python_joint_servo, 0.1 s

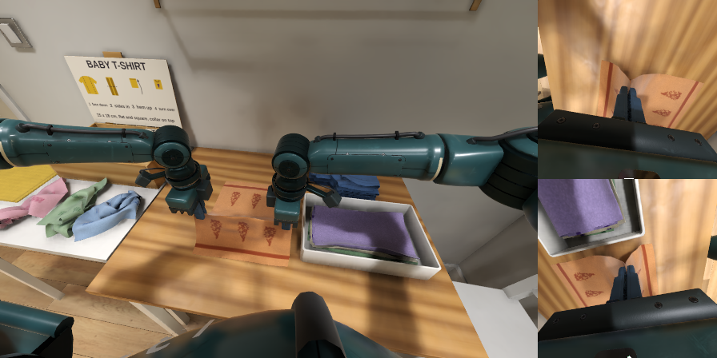R joints 91 11 -100 96 86 -80 -5, 414 24 882, 6 0 -100, -100 -1 -6, 2. L joints 101 58 -113 118 86 -73 -29, 409 241 882, 7 0 -100, 100 2 7, 2. Torso joints 362. Base. Head 10 42. Camera 112 14 1297, 73 13 -67, 17 -99 0
right.servo_j([1.588, 0.193, -1.738, 1.683, 1.509, -1.403, -0.083])
right.gripper.move(0.002)
left.servo_j([1.770, 1.008, -1.972, 2.062, 1.496, -1.281, -0.502])
left.gripper.move(0.002)
torso.move(0.362)
base.move(0.000, 0.000, 0.000)
head.move(0.173, 0.732)

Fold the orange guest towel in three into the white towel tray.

right.servo_j([1.683, 0.196, -1.714, 1.716, 1.548, -1.438, -0.061])
right.gripper.move(0.000)
left.servo_j([1.867, 1.030, -1.947, 2.100, 1.535, -1.330, -0.496])
left.gripper.move(0.000)
head.move(0.171, 0.730)
